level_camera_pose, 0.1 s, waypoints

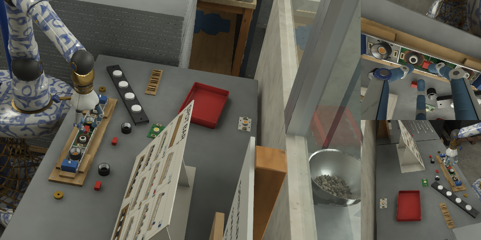R -225 1030 1136, 1 100 -1, 33 1 94, 35, tips 0 -25 146, 22 13 146, -22 13 147. Base. Camera 1110, 6 65 76, 100 -10 0
R444758534501600499533501594035t500500500i500500500m500500500 B500500500

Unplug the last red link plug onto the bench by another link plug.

R443759537501600499516501599036t500501500
